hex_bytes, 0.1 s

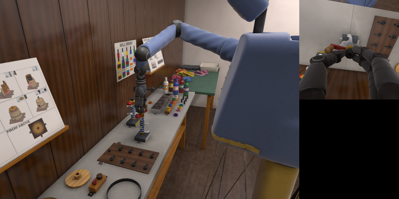R -58 517 1154, 1 100 1, -28 1 -96, 18, tips 0 -21 176, 15 18 177, -15 20 178. Base. Camera 736, 0 36 93, 100 1 0

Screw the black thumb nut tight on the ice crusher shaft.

8147FC8007FF80B7D8FB9800800800800800800800800800800800800
